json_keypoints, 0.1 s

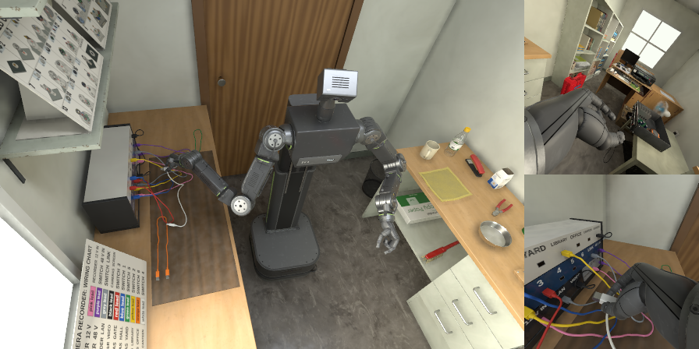R -66 -670 172, 7 -61 -79, -99 -13 0, 3, tips 12 28 105, 13 50 106, 5 38 53, -8 36 47, -18 35 43. L 502 181 202, 56 -74 -37, -76 -64 11, 13, tips 13 -21 104, 13 -57 105, 5 -36 63, -8 -34 55, -18 -33 50. Base. Camera 945 -485 1282, -63 18 -76, 19 98 8
{"right": {"points": [-74.5, -597.1, 266.7, -54.2, -668.8, 171.9, -76.9, -671.7, 172.0], "thumb": [11.5, 28.4, 104.6], "index": [13.0, 50.3, 105.7], "middle": [5.0, 37.6, 53.1], "ring": [-8.4, 36.1, 47.3], "little": [-17.8, 35.3, 42.9]}, "left": {"points": [434.0, 269.3, 246.9, 489.0, 170.4, 203.8, 514.0, 191.4, 200.1], "thumb": [12.8, -21.2, 104.2], "index": [12.7, -57.1, 105.2], "middle": [5.4, -36.3, 62.6], "ring": [-8.3, -33.9, 55.3], "little": [-18.2, -33.1, 50.1]}, "base": [0.0, 0.0, 0.000]}

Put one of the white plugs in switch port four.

{"right": {"points": [-76.3, -619.3, 263.2, -60.6, -687.4, 165.2, -80.5, -689.1, 165.2], "thumb": [12.8, 38.0, 101.6], "index": [14.1, 41.0, 102.7], "middle": [4.9, 37.6, 53.3], "ring": [-8.2, 36.4, 47.3], "little": [-17.4, 35.3, 43.0]}, "left": {"points": [434.0, 269.6, 246.8, 488.9, 170.4, 203.8, 514.2, 191.7, 200.0], "index": [12.6, -56.9, 105.2], "middle": [5.3, -37.1, 61.9], "little": [-18.0, -33.3, 49.2]}}
